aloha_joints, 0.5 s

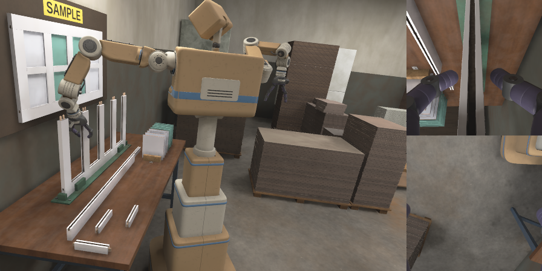R joints 116 2 71 133 84 30 39, 170 -496 1228, 0 0 -100, 0 100 0, 126, tips 0 -74 146, 0 74 147. L joints -10 101 -94 85 46 23 -6, 127 625 983, 46 -19 -86, 36 93 -2, 32, tips 0 25 145, 0 -24 146. Torso joints 680. Base. Camera -1252 441 1453, 90 -30 -30, -28 -95 11
[-0.177, 1.767, -1.639, 1.480, 0.801, 0.409, -0.112, 0.26, 0.000, 0.025, 0.145, 0.000, -0.024, 0.146, 2.025, 0.041, 1.243, 2.316, 1.459, 0.532, 0.678, 1.00, 0.000, -0.074, 0.146, 0.000, 0.074, 0.147, 0.680, 0.000, 0.000, 0.000]

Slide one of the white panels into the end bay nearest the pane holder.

[-0.171, 2.037, -1.758, 1.641, 0.942, 0.506, -0.047, 0.26, 0.000, 0.025, 0.145, 0.000, -0.025, 0.146, 2.025, 0.041, 1.243, 2.316, 1.459, 0.532, 0.678, 1.00, 0.000, -0.074, 0.146, 0.000, 0.074, 0.147, 0.680, 0.000, 0.000, 0.000]
